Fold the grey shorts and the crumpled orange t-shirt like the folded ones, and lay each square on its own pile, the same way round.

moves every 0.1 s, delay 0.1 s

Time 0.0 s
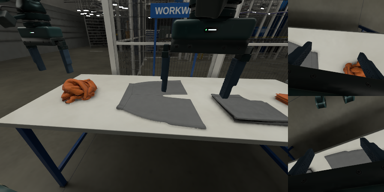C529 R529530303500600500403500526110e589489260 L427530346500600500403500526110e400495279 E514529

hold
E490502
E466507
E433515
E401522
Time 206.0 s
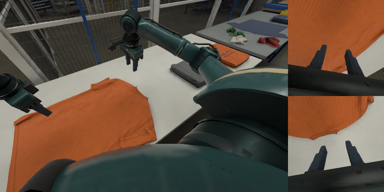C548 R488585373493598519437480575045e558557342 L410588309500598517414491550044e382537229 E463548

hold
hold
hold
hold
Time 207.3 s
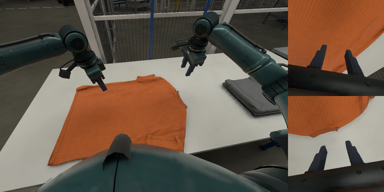C548 R555585364503598521478480596045e604557303 L456588343508598515446491584044e396537285 E490548

hold
hold
hold
hold
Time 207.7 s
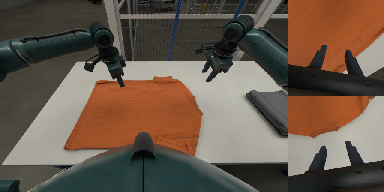C548 R577585353506598520495480598045e615557285 L476588349511598514461491592044e407537302 E500548

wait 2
B498501500
B491505500
B479511500
B466518499
B457523499
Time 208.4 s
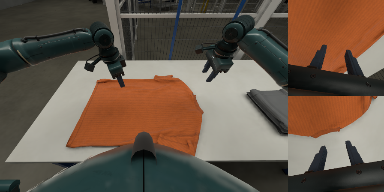C548 R577586353506598519495481598045e615557284 L476588349510599514461492592044e406537301 E500548

B451526499
B449528499
B451527498
B457523499
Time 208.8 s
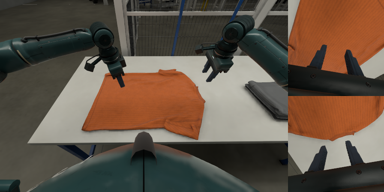C548 R577585353506598520495480598045e615557285 L476588349511598514461491592044e407537302 E500548

B466518499
B478512499
B491505500
hold
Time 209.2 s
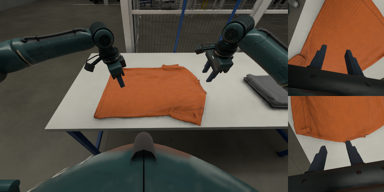C548 R578585353506598520495480598045e616557286 L476587349511598514461491592044e407537303 E500548

hold
hold
hold
hold
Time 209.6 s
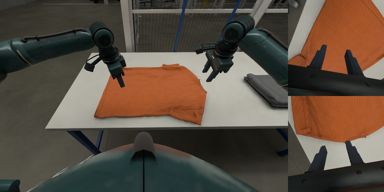C548 R578585353506598520495480598045e615557285 L476588349511598514461491592044e407537302 E500548

hold
R499501497499496500500 L494501498500501500500
R499501494499491499500 L488502496499503501500
R499502493498490499500 L486503495499503501500
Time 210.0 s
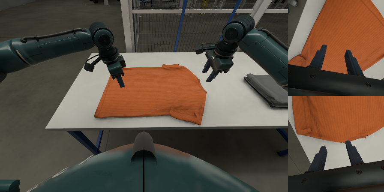C548 R577585353506598519492481598045e615557285 L475588349511598514462491592044e406537302 E500548

R499503493498490499500 L486504494499503501500
R499504493498488499500 L485505494498504502500
R498505493498488500497 L485505494498504502500
R498506492497487500500 L485506494499504501500
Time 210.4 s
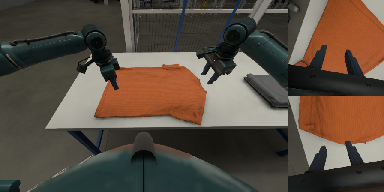C548 R577586350504598518476484596045e617557283 L469589346509599511467492594044e401538299 E500548

R499507492497486499500 L484507494499504501497
R499508491497485499500 L483508494498505502500
R499509491498485499500 L483509493498505502500
R499511491497484499500 L482511493498505502500
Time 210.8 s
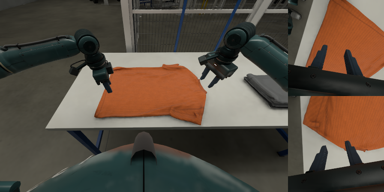C548 R576589346501599514456488589042e618558281 L462592344508599509473494596041e397539295 E500548

R498512491497483499500 L482512493498505502500
R499513491497483499500 L483513493498505502500
R500514490497482499500 L484514493498506502500
R499515490497482499500 L484514493498506502500
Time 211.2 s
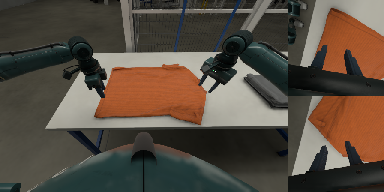C548 R576595342499600510435492575042e620559279 L454598341505600505481496598041e392542291 E500548

R499515491497483498500 L485515493498506502497
R500516491496483498500 L486515493498506502500e494500494
R500516492496483499497e502501497 L487515494498505502500
R500515493497483499500 L488514495499505502500
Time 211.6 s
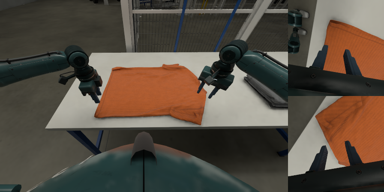C548 R575601338500600504417497555042e621560277 L447604338503600502491498600038e389542288 E500548

R500515493498484499500 L489515495499505502500
R500516493498485499500 L490515495499503501500
R501515495499486500500 L492514496499502501500
R500516495500487500500 L493515496
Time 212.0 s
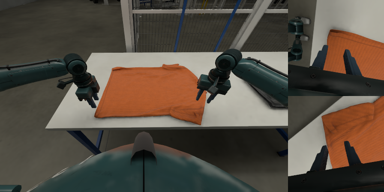C548 R575607335500600500407500536039e621561276 L443610336500600500497500600038e387544286 E500548

R500517495500488500500 L494515497500501500500
R501516496500488500500 L495514497
R501516497500489500500 L495514497500501500500
R501516497500490500500 L496514497500502500500
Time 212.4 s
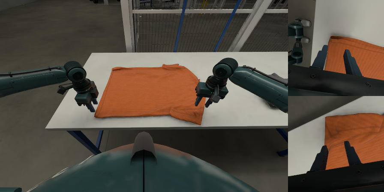C548 R576615332500600500401500514039e622563274 L440617334500600500499500600038e386547284 E500548

R501515497500491500500 L497514498
R501508498500494500500 L498508499
R500503499
hold
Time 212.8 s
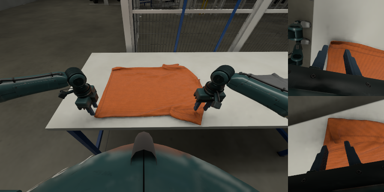C548 R576621331500600500400500501039e622565272 L438623333500600500501500600038e385549283 E500548

hold
R499503500 L503503500
R499508499 L507506499
R500511499 L508509498
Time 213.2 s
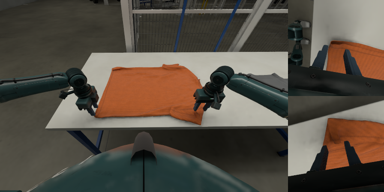C548 R576622331500600500400500500039e622565272 L439623333500600500501500600038e386549284 E500548

R499512499 L508510498500500500497
R499514499 L507512499
R499515499 L505513499
R500513500 L502513500
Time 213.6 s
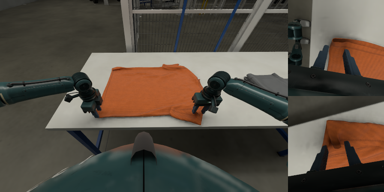C548 R575628330500600499400500501039e621567272 L442628332500600499501501600035e388551286 E500548

R500512500 L501512500
R500511500 L500511500
R500509500 L500509500
R500505500501500500497 L500505500
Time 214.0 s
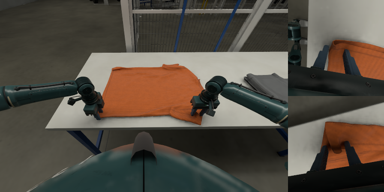C548 R575633330500600500400500500039e621569272 L443633332500600499500501600035e389554286 E500548

R500501500500500500496
hold
R500500500500500500503
hold
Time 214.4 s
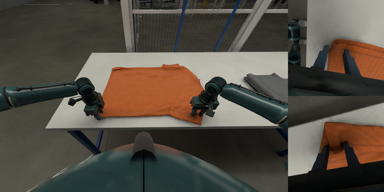C548 R575634331500600500400500500035e620569272 L443634333500600500501500600035e389554286 E500548

hold
hold
R500500501500500500492 L500502499500500500495
hold
R500500500500500500490
